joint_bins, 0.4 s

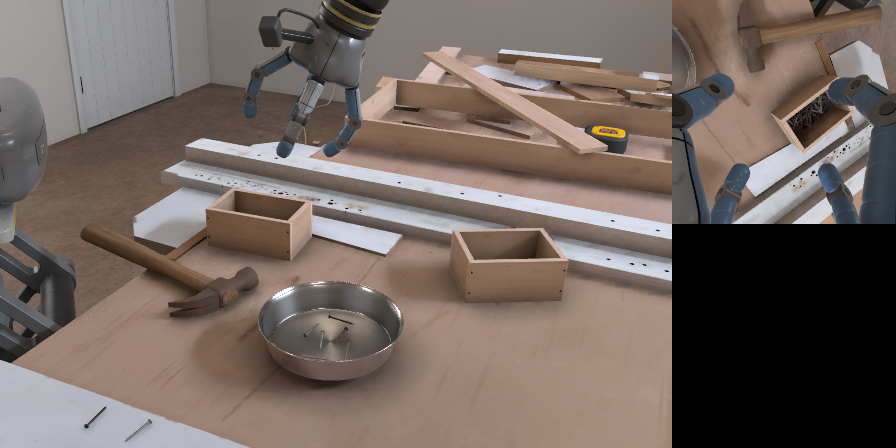R joints 24 54 62 5 90 -91, 397 -148 202, -35 26 -90, 43 90 9, 85, tips 0 -51 124, 47 0 124, 0 47 124, -47 0 124. Torso joints 272. Camera 175 -863 442, 32 84 -43, 94 -35 2

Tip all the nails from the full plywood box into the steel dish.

105 172 96 148 131 184 188 128 128 128 128 128 128 128 128 128 128 128 128 128
